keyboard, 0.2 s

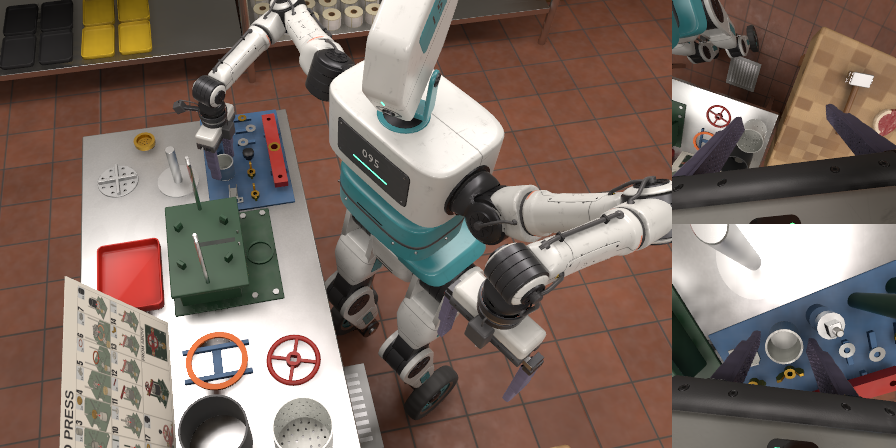R -281 1367 1151, 0 100 0, 32 0 95, 72. L 232 971 427, 0 100 0, 64 0 -77, 128. Base. Camera 1409, 1 82 57, 100 -1 0

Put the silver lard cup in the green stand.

R> x27
